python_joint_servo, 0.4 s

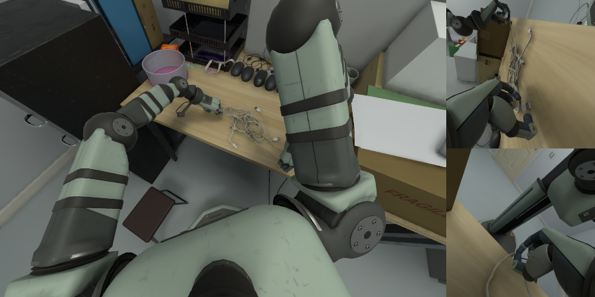R joints 131 -7 -56 134 -57 -48 -157, 231 -297 785, -1 1 -100, -70 72 1, 0, tips 14 33 91, 16 43 92, 6 38 53, -8 36 47. L joints 99 -11 34 42 -23 -50 -98, 569 -144 765, 28 -28 -92, 56 83 -8, 21, tips 14 -15 90, 14 -60 91, 5 -36 62, -8 -34 55. Torso joints 568. Camera 117 -23 1283, 45 -16 -88, -33 -94 0
right.servo_j([2.283, -0.116, -0.973, 2.337, -1.002, -0.836, -2.733])
right.gripper.move(0.000)
right.move_thumb(0.014, 0.033, 0.091)
right.move_index(0.016, 0.043, 0.092)
right.move_middle(0.006, 0.038, 0.053)
right.move_ring(-0.008, 0.036, 0.047)
left.servo_j([1.724, -0.191, 0.592, 0.736, -0.401, -0.871, -1.703])
left.gripper.move(0.021)
left.move_thumb(0.014, -0.015, 0.090)
left.move_index(0.014, -0.060, 0.091)
left.move_middle(0.005, -0.036, 0.062)
left.move_ring(-0.008, -0.034, 0.055)
torso.move(0.568)

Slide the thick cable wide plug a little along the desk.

right.servo_j([2.285, -0.116, -0.974, 2.338, -1.002, -0.838, -2.734])
right.move_thumb(0.017, 0.051, 0.080)
right.move_index(0.020, 0.028, 0.080)
right.move_middle(0.006, 0.037, 0.054)
right.move_ring(-0.008, 0.035, 0.047)
left.servo_j([1.897, -0.135, 0.638, 1.013, -0.303, -0.705, -1.515])
left.gripper.move(0.016)
left.move_thumb(0.014, -0.019, 0.090)
left.move_index(0.014, -0.060, 0.092)
left.move_middle(0.005, -0.036, 0.061)
